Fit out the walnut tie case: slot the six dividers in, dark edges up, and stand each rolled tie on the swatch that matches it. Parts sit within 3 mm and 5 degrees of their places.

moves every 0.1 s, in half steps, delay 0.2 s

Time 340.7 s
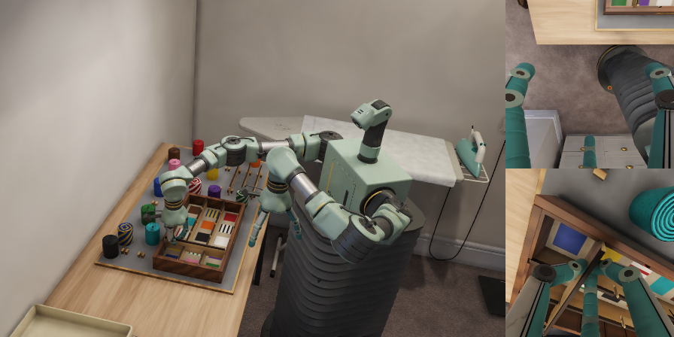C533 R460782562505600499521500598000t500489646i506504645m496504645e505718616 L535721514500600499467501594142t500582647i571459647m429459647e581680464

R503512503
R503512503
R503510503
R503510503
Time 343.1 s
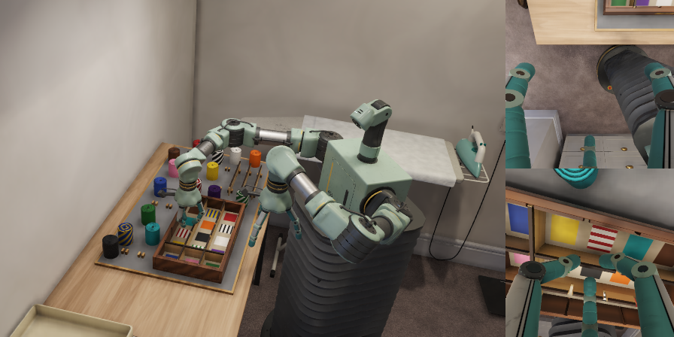C533 R470776585502600499548500588030t500477646i520511646m480512646e503715645 L535721514500600499467501594142t500582647i571459647m429459647e581680464

R556492631501548502500
R554492631500548500500
R556492631502548499500
R556492631501548497500
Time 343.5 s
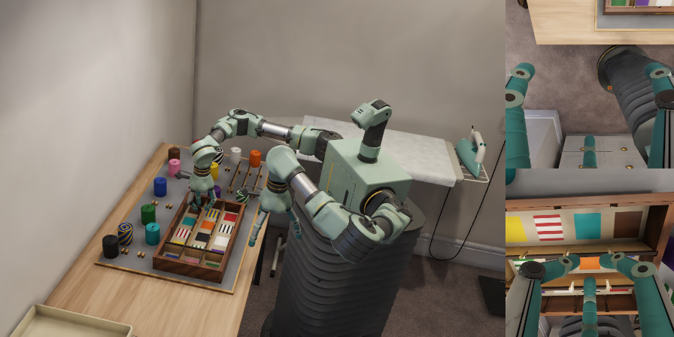C533 R479775608500600499571501571030t500477646i520511647m480512646e509716669 L535721514500600499467501594142t500582647i571459647m429459647e581680464

R556492631502548499500
R556492631500548500500
R556494631500548500500
R555494629500548500500
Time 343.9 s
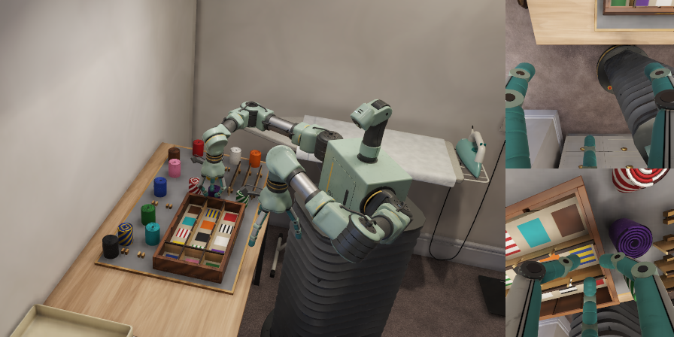C533 R488774630500600499588500548030t500477646i520511647m480512646e520717689 L535721514500600499467501594142t500582647i571459647m429459647e581680464

R555492629501548497500
R555492629501548497500
R555492629501548497500
R554492627500546500500
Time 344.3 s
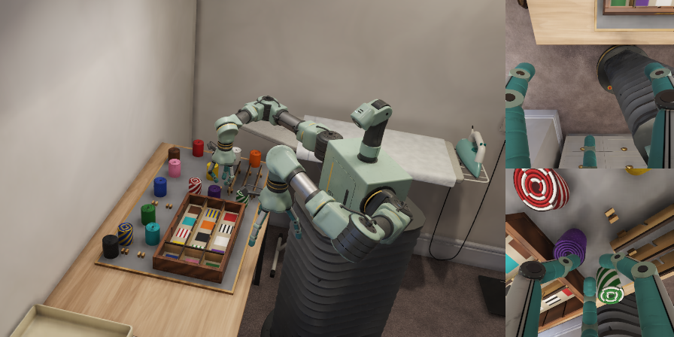C533 R497773652500600499598500522030t500477646i520511647m480512646e537717707 L535721514500600499467501594142t500582647i571459647m429459647e581680464

R551496620500544500500
R548500608503538501500
R537506584502532499500
R528508560502522499500
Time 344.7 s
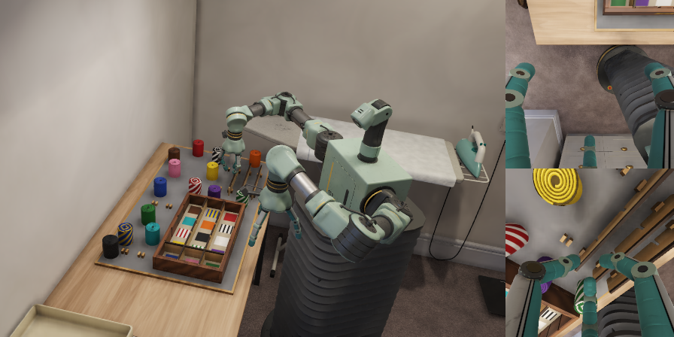C533 R506773673500600499600500495030t500477646i520511647m480512646e557716719 L535721514500600499467501594142t500582647i571459647m429459647e581680464

R516508535500514500500
R509506516
hold
hold
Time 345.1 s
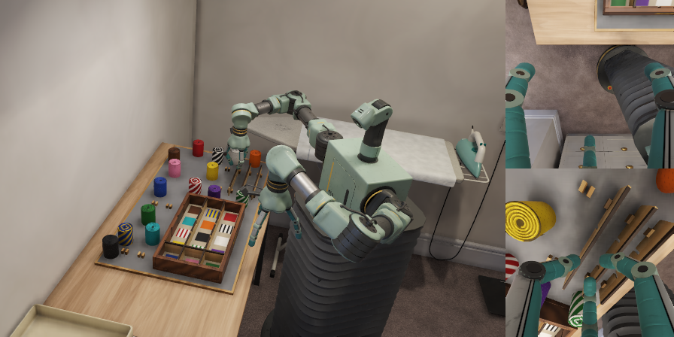C533 R510775683500600499598500482030t500477646i520511647m480512646e568715723 L535721514500600499467501594142t500582647i571459647m429459647e581680464

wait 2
R502498499
R502500499
R502504499502500499500
R503514497
R503526497
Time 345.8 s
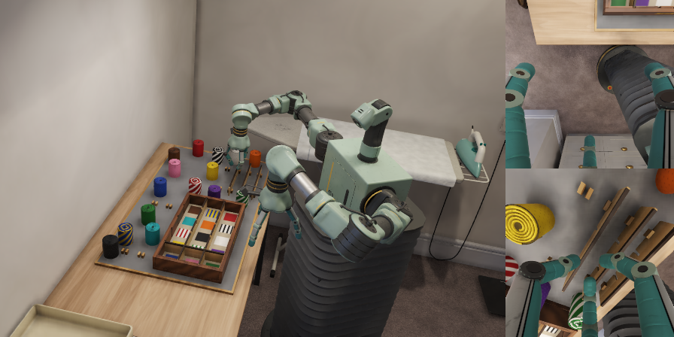C533 R510775684500600499598500481030t500477646i520511647m480512646e569715723 L535721514500600499467501594142t500582647i571459647m429459647e581680464

R503538497
R503544497
R501546497501500502500
R502544499
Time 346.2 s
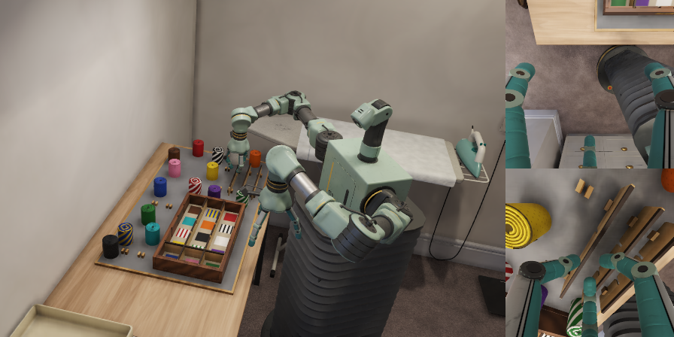C533 R510780683501600500598499481030t500477646i520511647m480512646e568715723 L535721514500600499467501594142t500582647i571459647m429459647e581680464

R502538499
R502528499
R504516498
hold
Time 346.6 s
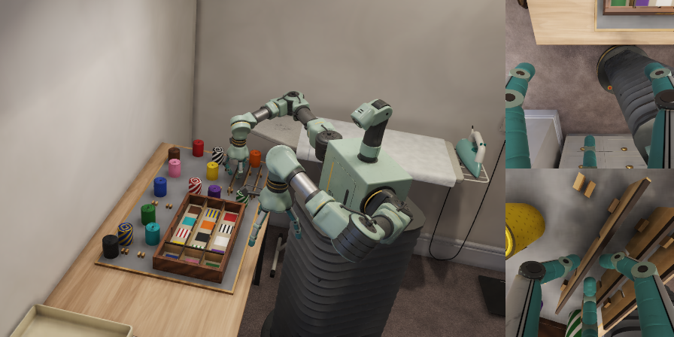C533 R510788683500600500598500481030t500477646i520511647m480512646e567716723 L535721514500600499467501594142t500582647i571459647m429459647e581680464

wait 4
R501496497
hold
R500496496
hold
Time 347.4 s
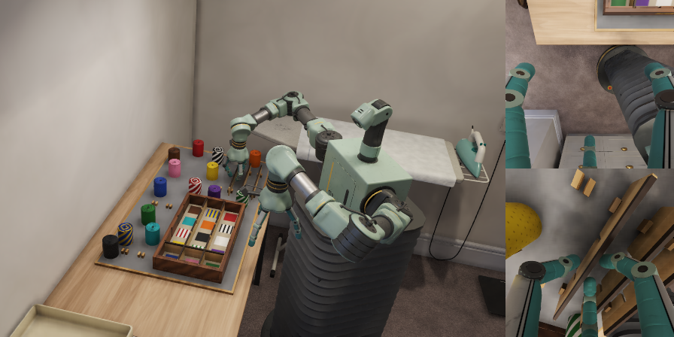C533 R510790683500600500598500481030t500477646i520511647m480512646e566716723 L535721514500600499467501594142t500582647i571459647m429459647e581680464

hold
hold
R502498499500498500500t500504500i496498500m503498500
hold
Rt500504500i495498500m504498500
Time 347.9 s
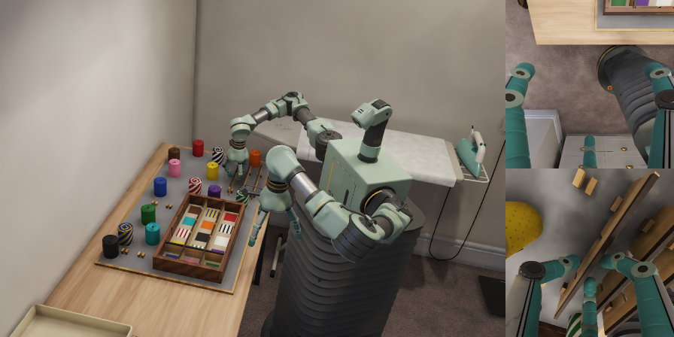C533 R510790683500600500598500481030t500477646i520511647m480512646e566716723 L535721514500600499467501594142t500582647i571459647m429459647e581680464

Rt500504500i495497500m504498500
Rt500504500i495497500m504498500
R504496498t500504500i495497500m504498500
Rt500504500i495497500m504498500
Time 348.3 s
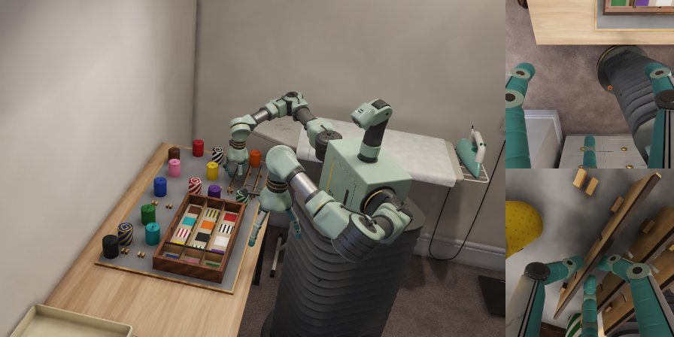C533 R510790683500600500598500482019t500483646i514508647m484509646e566716723 L535721514500600499467501594142t500582647i571459647m429459647e581680464

Rt500504500i495497499m504498500
Rt500504500i495497499m504497500
Rt500499500i495497499m504497500
R502494499t500499500m504497500
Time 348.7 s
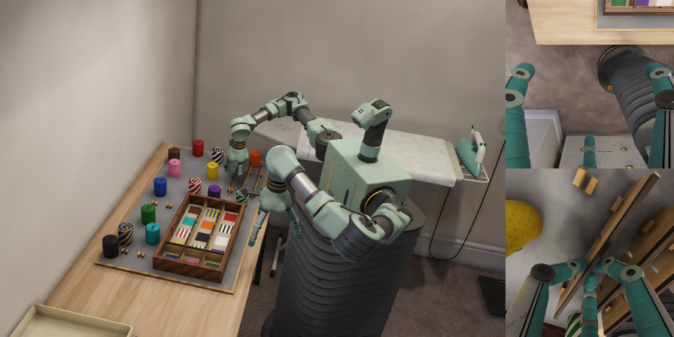C533 R510790683500600500598500482009t500487647i509506647m489507646e566716723 L535721514500600499467501594142t500582647i571459647m429459647e581680464

R502488499t500502499i499498499m501499499
R502474499498502501500t500513494i488492491m512493492
R502458499t500523487i476485480m524486481
R504436500t500529481i469481470m530482472
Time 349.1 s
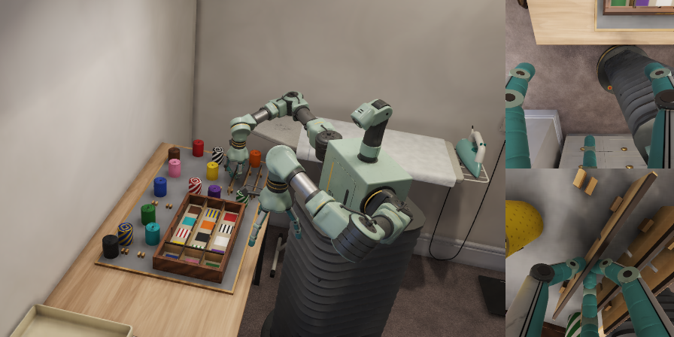C533 R510789683500600500598500482005t500486647i506505647m492505646e566716723 L535721514500600499467501594142t500582647i571459647m429459647e581680464

R504420498i470482472
R502410495500498500500i471482472
R499408487500494500500t500526482m528483474
R496418471500488500500
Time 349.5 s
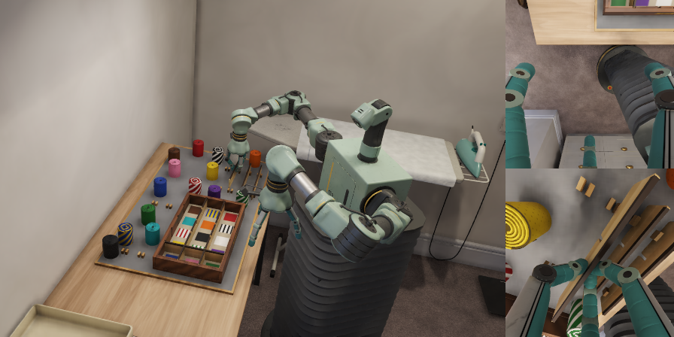C533 R510779683500600499598500481000t500489646i504504645m494504645e568715723 L535721514500600499467501594142t500582647i571459647m429459647e581680464

R490434450500478500500
R483456420500468500500
R475474397502458499500
R470488377502450499500
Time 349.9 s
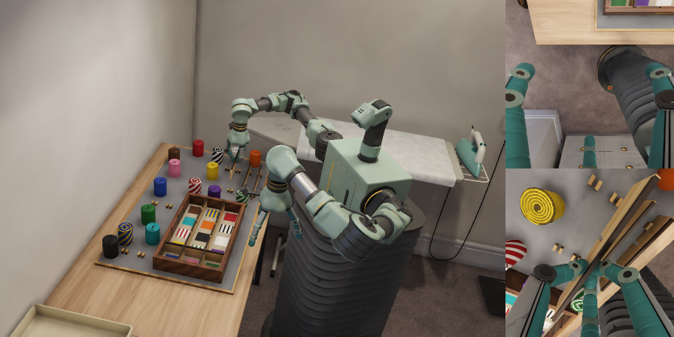C533 R508766678499600499599500490000t500490646i504504645m494504645e565714722 L535721514500600499467501594142t500582647i571459647m429459647e581680464

R468494367500444500500e381506434 Le500500500
R468498363500442500500
R470498362500442500500
R470500362500442500500
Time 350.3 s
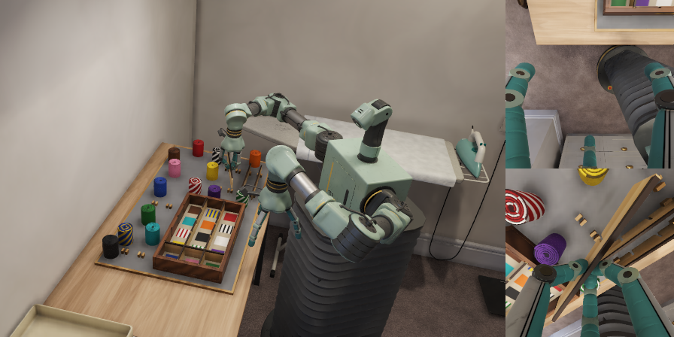C533 R503764658500600500598500518000t500490646i504504645m494504645e548716714 L535721514500600499467501594142t500582647i571459647m429459647e581680464

R470500362498442501500
R468500363498442501500
R468498363499442503500
R468498363500442504500
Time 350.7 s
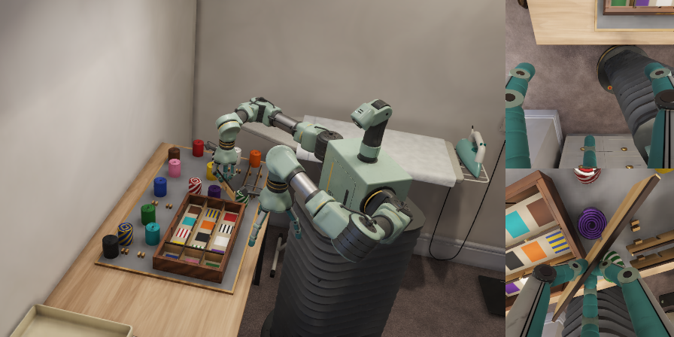C533 R497765635500600500586500550000t500490646i504504645m494504645e529716700 L535721514500600499467501594142t500582647i571459647m429459647e581680464

R470498362500444504500
R470498362501442506500
R470500362503444505500
R469500365503442505500
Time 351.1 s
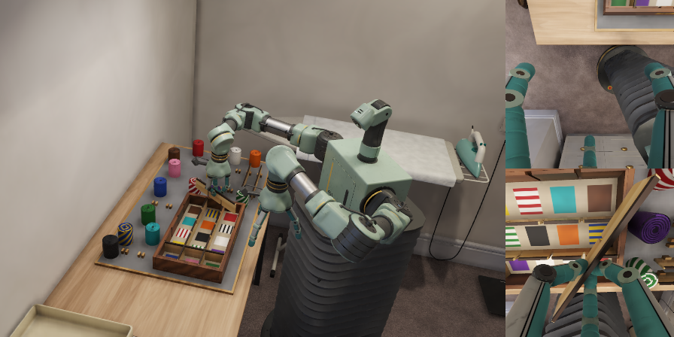C533 R491765611499600500565501576000t500490646i504504645m494504645e515715680 L535721514500600499467501594142t500582647i571459647m429459647e581680464

R468502369502444504500
R472508383502450504500
R479514402502458504500
R485520430503470505500
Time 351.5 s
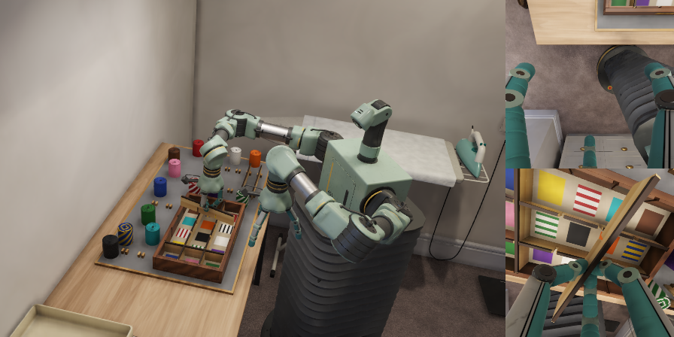C533 R485766589497600501536500593000t500490646i504504645m494504645e506712659 L535721514500600499467501594142t500582647i571459647m429459647e581680464

R491520456501480506500
R497518479
R499512494
hold
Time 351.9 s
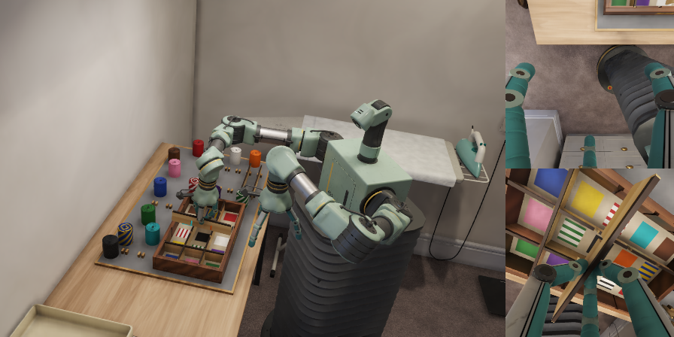C533 R482769577494600502519499598000t500490646i504504645m494504645e503712645 L535721514500600499467501594142t500582647i571459647m429459647e581680464

hold
hold
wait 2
R503498501
R503498503
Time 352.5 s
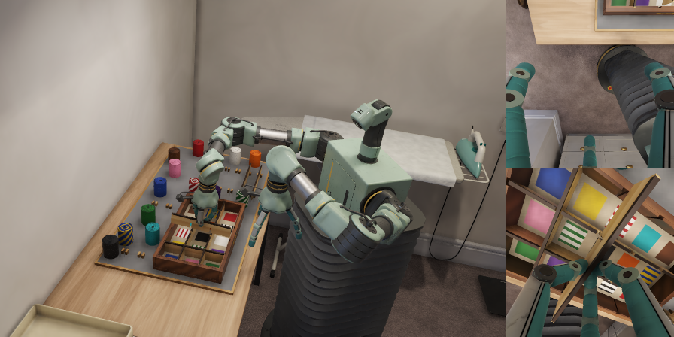C533 R482771576493600501519500598000t500490646i504504645m494504645e503713644 L535721514500600499467501594142t500582647i571459647m429459647e581680464

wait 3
R503500501499498503500
R503502503499496507500
R503506503
R503510503
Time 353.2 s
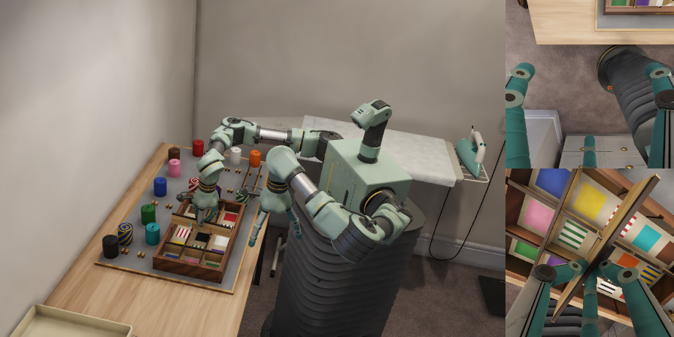C533 R482771576493600501518500598000t500490646i504504645m494504645e503714644 L535721514500600499467501594142t500582647i571459647m429459647e581680464

R501514502
R503516501
R503516501
R504514500
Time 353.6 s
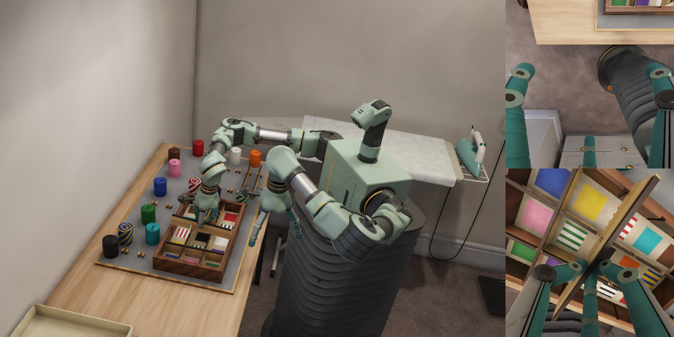C533 R482773577490600501517501599000t500490646i504504645m494504645e503715645 L535721514500600499467501594142t500582647i571459647m429459647e581680464

R506510499
R506506499499500498500
R504504500500500496500
R503504501499500494500t500526483
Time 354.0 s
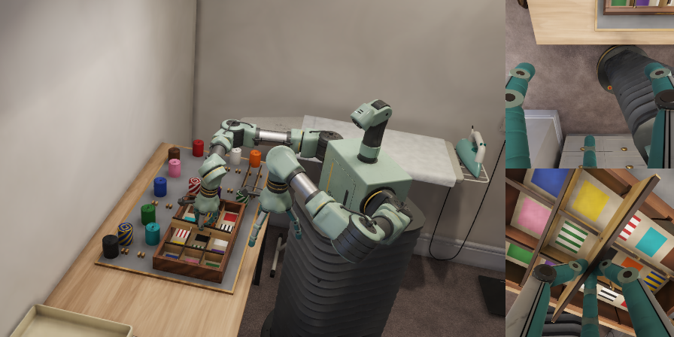C533 R482776576490600501517501599000t500490646i504504645m494504645e503717645 L535721514500600499467501594142t500582647i571459647m429459647e581680464

R501506502498500492500
R501508502498500490500
R499508503
R499508503499500494500
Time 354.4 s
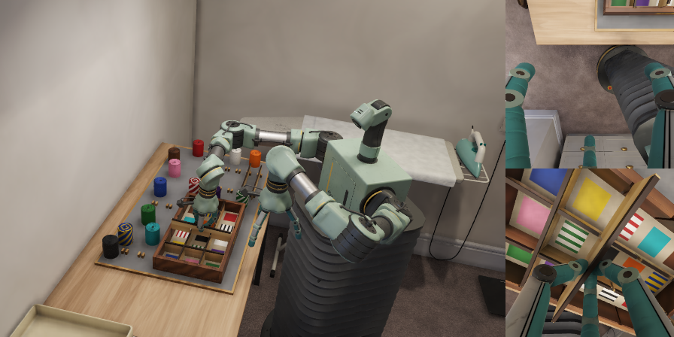C533 R482777576494600500517501599000t500490646i504504645m494504645e503718645 L535721514500600499467501594142t500582647i571459647m429459647e581680464

hold
hold
hold
hold
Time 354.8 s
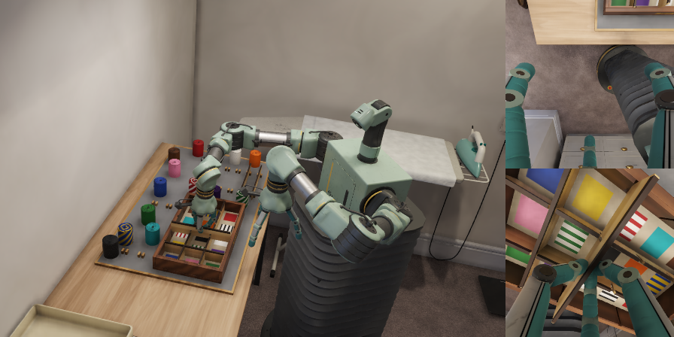C533 R482778577497600500517501599000t500490646i504504645m494504645e503719645 L535721514500600499467501594142t500582647i571459647m429459647e581680464

R501500502
R501504502
R501508502
R503510501
R503510501
R503510501
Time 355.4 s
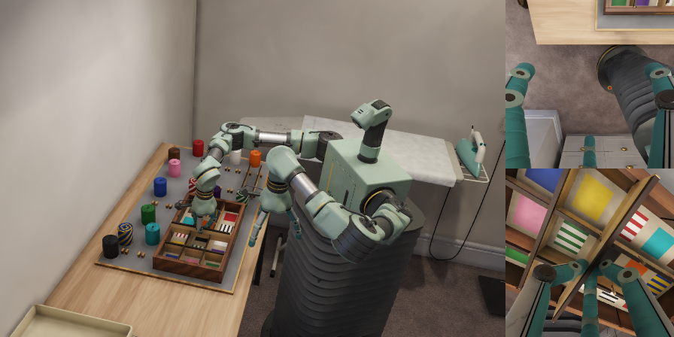C533 R482779577497600500517501599000t500490646i504504645m494504645e503719645 L535721514500600499467501594142t500582647i571459647m429459647e581680464

R501510502
R501510502
R503510501
R503512501
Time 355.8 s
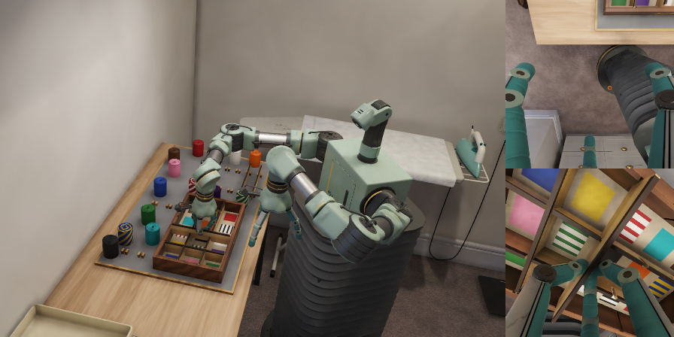C533 R482782577497600500517501599000t500490646i504504645m494504645e503721645 L535721514500600499467501594142t500582647i571459647m429459647e581680464

R503512501
R503510501
R503510501
R503510501
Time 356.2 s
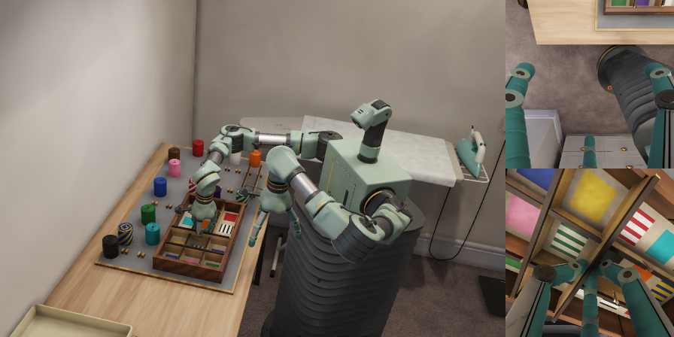C533 R482784577497600500517501599000t500490646i504504645m494504645e503722644 L535721514500600499467501594142t500582647i571459647m429459647e581680464

R503510501
R501510502
R501508502
hold
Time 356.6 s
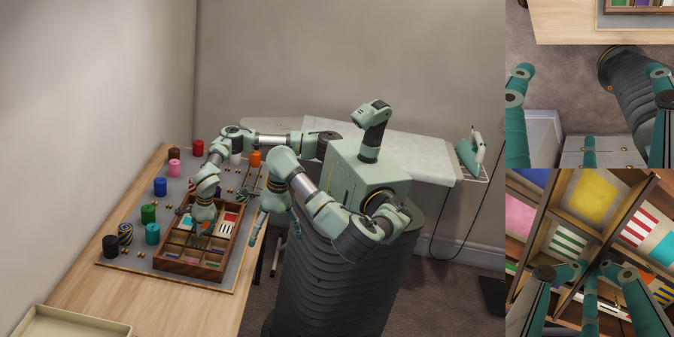C533 R482786577497600500517501599000t500490646i504504645m494504645e503724644 L535721514500600499467501594142t500582647i571459647m429459647e581680464

R503500501
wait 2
Rt500514492i484490488m516490489
Rt500499500i499500500m501500500
Rt500499500i501501500m499501500
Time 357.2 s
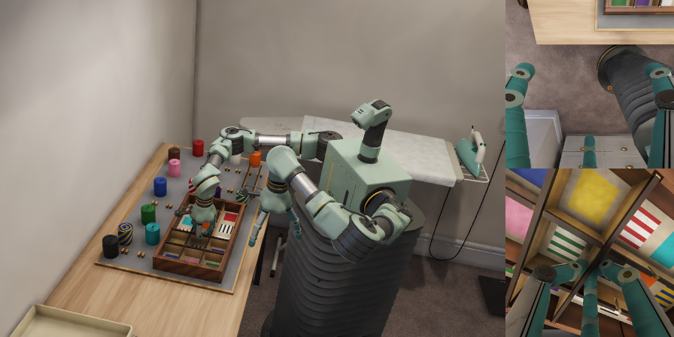C533 R482787577497600500517501599000t500490646i504504645m494504645e504724644 L535721514500600499467501594142t500582647i571459647m429459647e581680464

R503498501t500498500i502501500m498501500
R503488501t500497499i503501499m497501499
R503476503t500492500i509504500m492504500
R506460508500502500500t500488500i511505501m487506501
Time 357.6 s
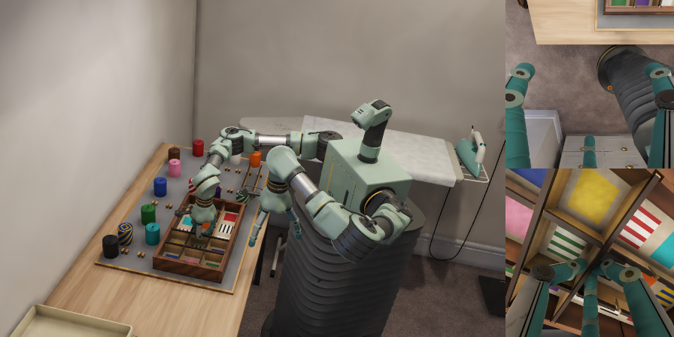C533 R482787577497600500517501599005t500487646i506506646m493506645e504724644 L535721514500600499467501594142t500582647i571459647m429459647e581680464

R509450520499508498500t500493501i510505501
R517448541499516498500i507503501
R525454563499526498500m498501501
R534466588499538498500
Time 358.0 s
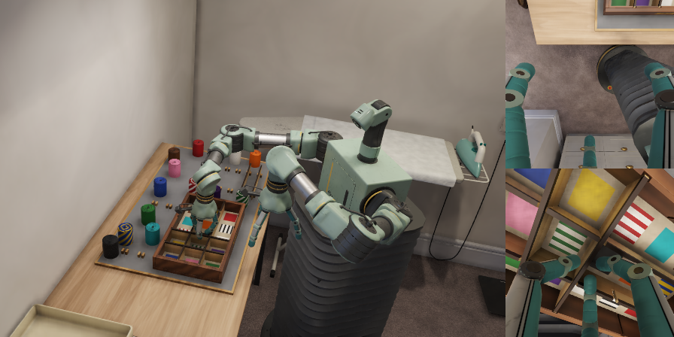C533 R482782578498600500518501598026t500477646i516510646m482511646e503721646 L535721514500600499467501594142t500582647i571459647m429459647e581680464

R540478607499546498500i501500500
R546486620501552497500
R549492625501554497500
R550492627501554497500
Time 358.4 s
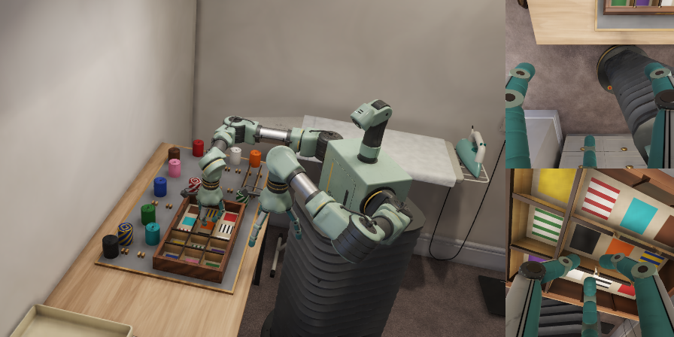C533 R487776590498600499537501593030t500477647i519512647m480512647e506719659 L535721514500600499467501594142t500582647i571459647m429459647e581680464

R549492625501554497500
R551492624501554497500
R551492624501554497500
R551492626499554498500
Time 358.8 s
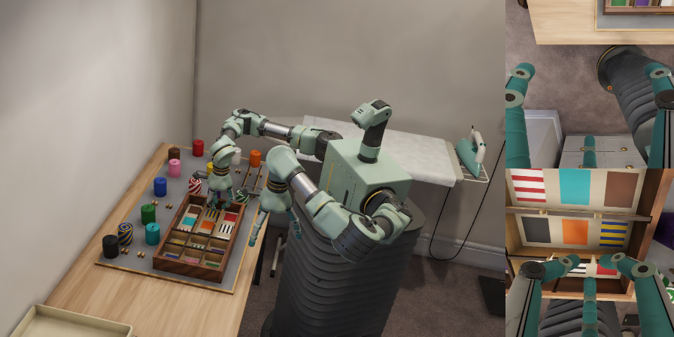C533 R495775611499600500564501577030t500477647i520512646m480512647e514720679 L535721514500600499467501594142t500582647i571459647m429459647e581680464

R551492626500556500500
R549492625500556500500
R551492624502554499500
R550492622502554499500
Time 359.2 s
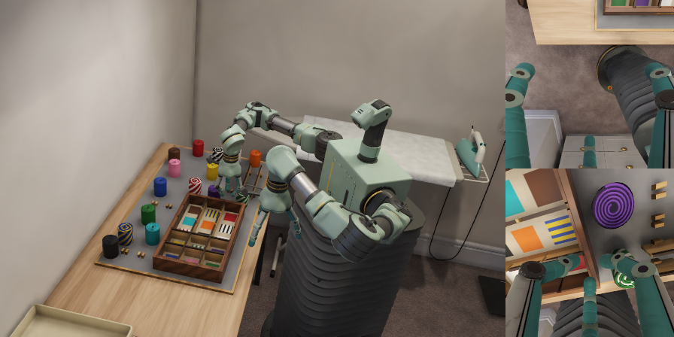C533 R503774633500600499585501553030t500477647i520512646m480512647e528720699 L535721514500600499467501594142t500582647i571459647m429459647e581680464

R550490622502554499500
R548490623500554500500
R550492622500554500500
R546496615500550500500
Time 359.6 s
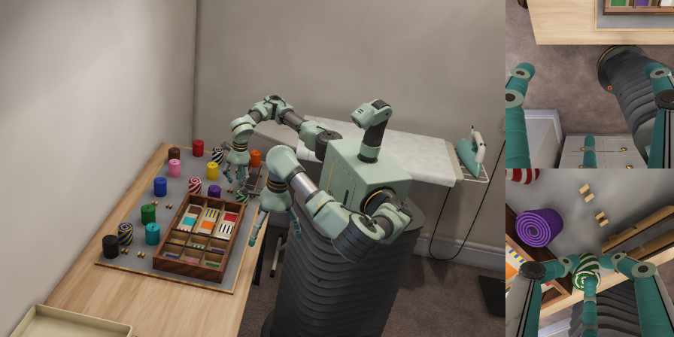C533 R511773654500600500597500523030t500477647i520512646m480512647e548718714 L535721514500600499467501594142t500582647i571459647m429459647e581680464

R542500602502544499500
R532506580502534499500
R523508555502524499500
R514510531500516500500
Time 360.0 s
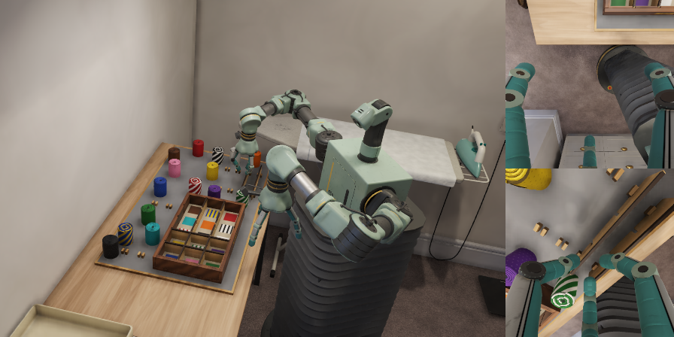C533 R519773674500600499600500494030t500477647i520512646m480512647e569713723 L535721514500600499467501594142t500582647i571459647m429459647e581680464

R509506514
R504502505
hold
hold
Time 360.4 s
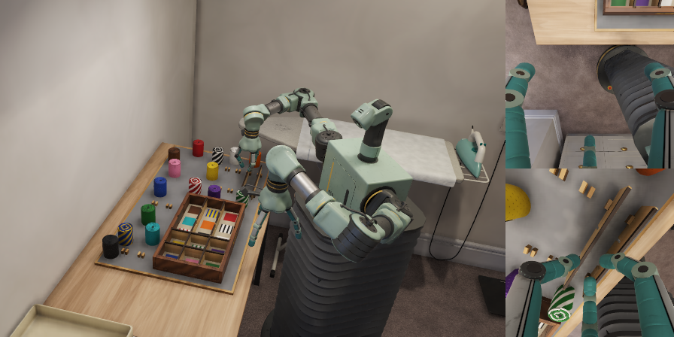C533 R522775681500600499598500482030t500477647i520512646m480512647e577712725 L535721514500600499467501594142t500582647i571459647m429459647e581680464

hold
hold
hold
R503498497
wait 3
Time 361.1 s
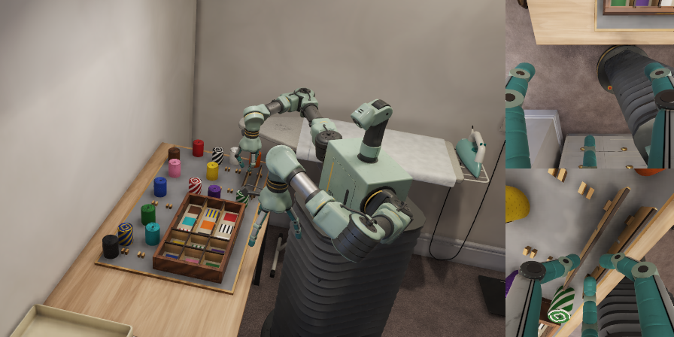C533 R522775681500600499598500482030t500477647i520512646m480512647e577712725 L535721514500600499467501594142t500582647i571459647m429459647e581680464

R504502498502500499500
R504508498
R504522498
R501532497
R501540497
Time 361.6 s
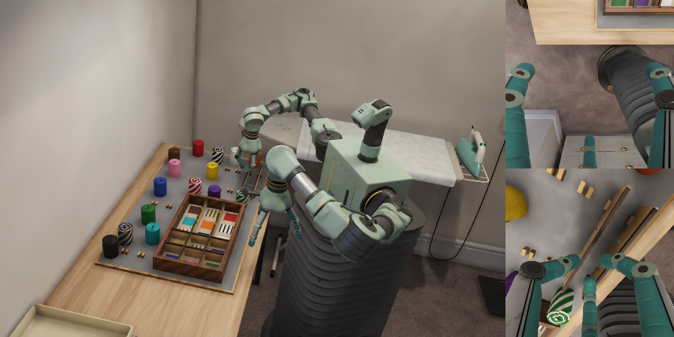C533 R522776681500600500598500482030t500477647i520512646m480512647e577712725 L535721514500600499467501594142t500582647i571459647m429459647e581680464

R502544499
R502546499
R502544499
R504534498
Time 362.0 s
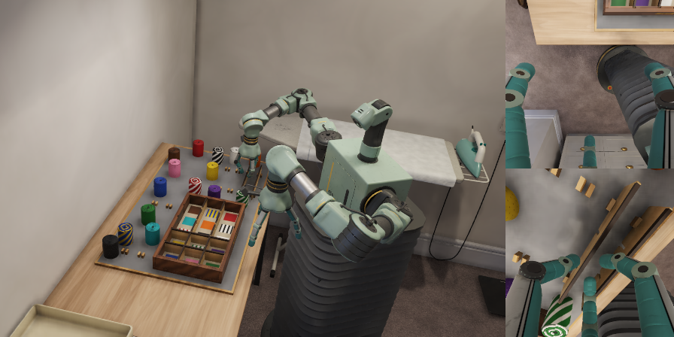C533 R522783681501600500598499482030t500477647i520512646m480512647e575712725 L535721514500600499467501594142t500582647i571459647m429459647e581680464

R504522498
R504510498
R502502499
hold
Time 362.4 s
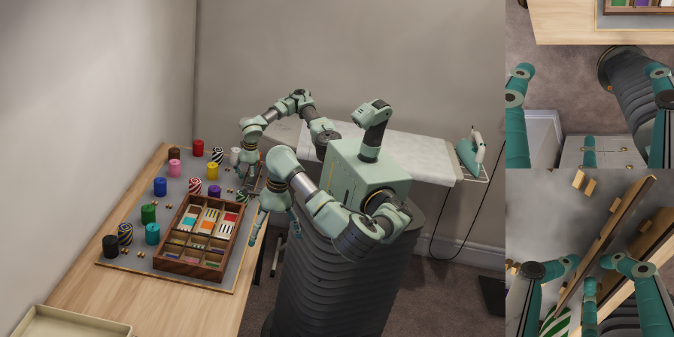C533 R522789681500600500598500482030t500477647i520512646m480512647e574713725 L535721514500600499467501594142t500582647i571459647m429459647e581680464

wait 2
Rt500505500i496497500m504497500
hold
Rt500505500m504497500
Rt500505500i496498500m505497500
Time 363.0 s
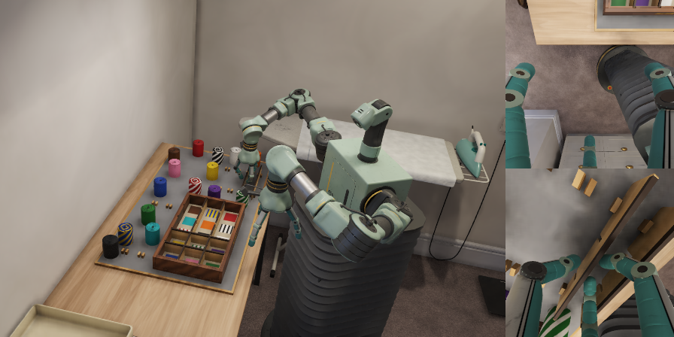C533 R522790681500600500598500482026t500479647i518511647m482511647e574713725 L535721514500600499467501594142t500582647i571459647m429459647e581680464

Rt500505500i496498500m505498500
Rt500505500i496498500m505498500
Rt500505500i495498500m505497500
Rt500505500i496498500m505497500
